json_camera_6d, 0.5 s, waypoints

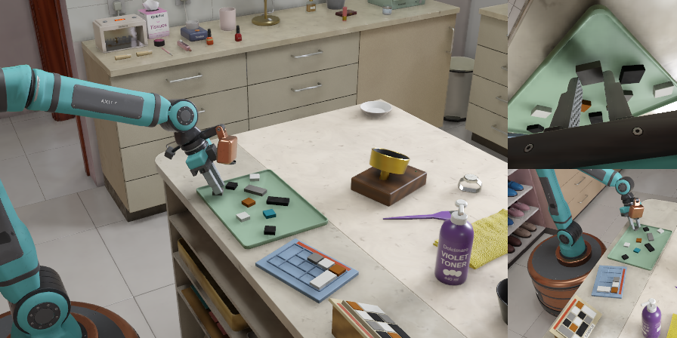R -95 46 1656, 44 81 38, 13 -47 87, 26. Camera 849, -3 -88 -47
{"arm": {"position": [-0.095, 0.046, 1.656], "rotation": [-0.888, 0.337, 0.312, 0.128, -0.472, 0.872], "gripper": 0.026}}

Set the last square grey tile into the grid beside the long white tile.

{"arm": {"position": [-0.001, 0.092, 1.489], "rotation": [-0.811, 0.215, 0.545, 0.418, -0.439, 0.795], "gripper": 0.018}}
